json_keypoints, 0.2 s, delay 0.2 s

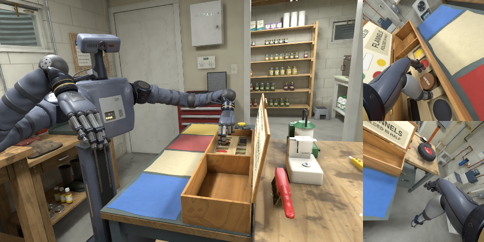R 469 -317 247, 0 0 -100, 100 0 0, 96, tips 15 -12 123, 21 106 124, 4 106 125, -13 107 122, -28 104 102. L 531 319 63, 0 0 -100, -35 94 0, 68, tips 15 -6 125, 24 -88 126, 6 -88 125, -10 -40 66, -22 -39 59. Base. Camera 1039 -618 432, -61 75 -25, 78 62 -7
{"right": {"points": [468.9, -317.6, 367.3, 410.7, -317.2, 247.4, 526.7, -317.6, 247.2], "thumb": [14.9, -12.0, 123.1], "index": [21.1, 105.6, 124.2], "middle": [3.9, 106.3, 125.3], "ring": [-12.6, 106.7, 121.6], "little": [-28.2, 104.3, 102.2]}, "left": {"points": [530.6, 318.3, 183.3, 515.4, 359.7, 63.4, 545.8, 277.6, 63.2], "thumb": [14.7, -5.6, 124.6], "index": [24.0, -88.1, 125.5], "middle": [6.3, -88.1, 125.5], "ring": [-9.8, -40.4, 65.9], "little": [-21.6, -39.2, 59.2]}, "base": [0.0, 0.0, 0.000]}

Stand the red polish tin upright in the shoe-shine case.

{"right": {"points": [468.8, -317.8, 367.3, 410.6, -317.3, 247.4, 526.6, -317.7, 247.2]}, "left": {"points": [522.4, 338.5, 227.1, 506.2, 379.8, 107.2, 539.0, 297.7, 107.0], "thumb": [14.8, -4.9, 124.6], "index": [24.0, -88.5, 125.5], "middle": [6.3, -88.6, 125.5], "ring": [-9.8, -40.3, 65.1], "little": [-21.4, -39.3, 58.9]}}
